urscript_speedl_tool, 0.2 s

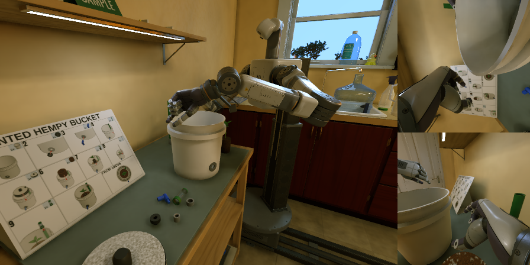R -61 272 940, 8 66 -74, -86 -33 -39, 54, tips 15 0 124, 15 94 126, 6 44 74, -10 40 66, -22 39 59. L -86 186 619, -66 62 -43, 53 -2 -85, 20, tips 15 -23 124, 15 -72 125, 6 -43 74, -10 -41 66, -21 -39 59. Base. Camera 456, 0 34 94, 100 -1 0

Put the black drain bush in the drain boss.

speedl(in_tool([-0.039, 0.049, 0.227, 0.53, -0.06, 0.21]), a=5) # right
rq_move(110) # right
set_thumb([0.000, 0.000, 0.000]) # right
set_index([0.000, 0.000, 0.000]) # right
set_middle([0.000, 0.000, 0.000]) # right
set_ring([0.000, 0.000, 0.000]) # right
set_little([0.000, 0.000, 0.000]) # right
speedl(in_tool([0.045, 0.140, 0.189, -0.32, -0.06, -0.29]), a=5) # left
rq_move(203) # left
set_thumb([0.000, 0.000, 0.000]) # left
set_index([0.000, 0.000, 0.000]) # left
set_middle([0.000, 0.000, 0.000]) # left
set_ring([0.000, 0.000, 0.000]) # left
set_little([0.000, 0.000, 0.000]) # left
set_base([0.000, 0.000, 0.00])
